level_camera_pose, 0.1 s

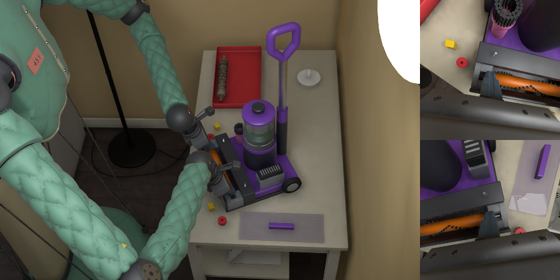R -65 1589 1044, 40 91 14, 34 0 -94, 0. L -131 1588 1231, 40 91 15, 34 0 -94, 0. Base. Camera 1652, -7 78 62, 100 8 0
R484897511540591514534500406000 L467897558540591515534500406000 B500500500

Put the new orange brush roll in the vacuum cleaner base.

R484897510540591515534500406000 L467896559540591514534500406000
